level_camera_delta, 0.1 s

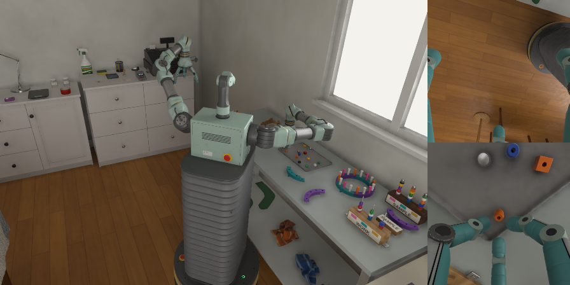R 486 990 1751, 1 100 0, -75 1 -67, 24, tips 0 -20 147, 17 10 147, -17 10 147. L -174 646 1999, 0 100 0, 94 0 -34, 142, tips 0 82 147, 71 -41 147, -71 -41 147. Base. Camera 1044, 1 49 87, 100 -2 0

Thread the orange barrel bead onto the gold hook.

R504517499t500500500i500499500m500500500 L500500500500500500500 B500500500
